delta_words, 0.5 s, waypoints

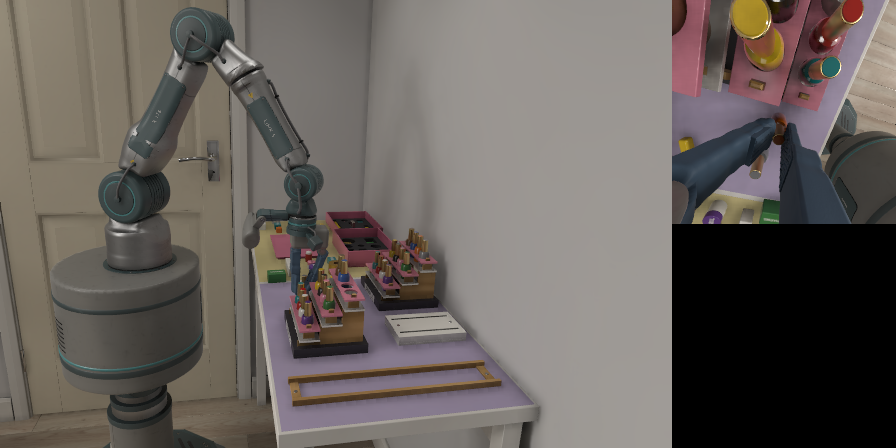R -71 468 1084, -3 100 -1, -98 -4 -20, 12. Base. Camera 1305, 1 28 96, 100 -3 0

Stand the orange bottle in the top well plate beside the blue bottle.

R right 19 up 132 near 24 close 12 B500500500
